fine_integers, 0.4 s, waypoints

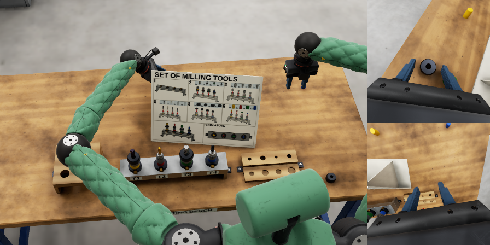R 721 -203 1052, 0 0 -100, 8 -100 0, 47. L 979 284 824, 17 -65 -74, -97 -25 0, 65. Base. Camera -387 272 2426, 57 -3 -82, -5 -100 0
72141,-20307,105170,-31386,-1271,-47,4713,97941,28396,82440,20415,-15805,7895,6536,0,0,0

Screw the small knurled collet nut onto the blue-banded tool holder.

72079,-20253,105222,-31392,-1216,-18,4713,98008,28374,81987,20469,-15787,7896,2534,-24,1,-2
